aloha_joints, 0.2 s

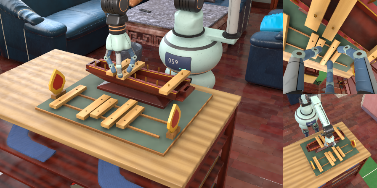R joints 0 37 74 4 62 -93, 588 12 156, -1 7 -100, -1 100 7, 47, tips 0 -32 147, 27 16 146, -27 16 146. Torso joints 289. Base. Camera 1544 682 711, -75 -45 -49, -52 85 1
[0.007, 0.651, 1.290, 0.075, 1.086, -1.625, 0.33, 0.000, -0.032, 0.147, 0.027, 0.016, 0.146, -0.027, 0.016, 0.146, 0.289, 0.000, 0.000, 0.000]

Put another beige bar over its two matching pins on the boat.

[-0.024, 0.794, 1.029, 0.101, 1.196, -1.598, 0.33, 0.000, -0.032, 0.147, 0.027, 0.016, 0.147, -0.027, 0.016, 0.146, 0.289, 0.000, 0.000, 0.000]
